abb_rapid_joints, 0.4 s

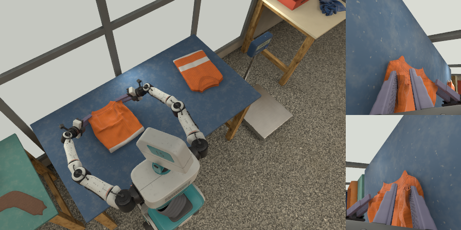R joints 80 19 -101 30 -20 47 5, 746 -91 40, 44 75 -50, -21 -46 -86, 25. L joints 74 27 -81 37 -41 48 11, 741 145 40, 47 -73 -50, 23 -44 87, 26. Torso joints 277. Base. Camera -295 249 1684, 38 -31 -87, -60 -80 3
T_ROB_R: MoveAbsJ [80.1,18.6,-101.0,30.1,-19.9,46.6,5.0], vmax, fine, tool0;
T_ROB_R: g_MoveTo 25.5;
T_ROB_L: MoveAbsJ [73.9,27.0,-80.7,37.3,-41.4,47.7,11.1], vmax, fine, tool0;
T_ROB_L: g_MoveTo 25.6;
Set_torso [277.1];
Set_base [0.0,0.0,0.0];

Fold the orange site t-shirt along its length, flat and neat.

T_ROB_R: MoveAbsJ [79.9,19.8,-100.5,30.7,-19.9,46.9,4.1], vmax, fine, tool0;
T_ROB_L: MoveAbsJ [73.7,27.9,-80.3,37.4,-41.2,48.4,10.6], vmax, fine, tool0;
Set_base [-0.3,0.0,0.0];
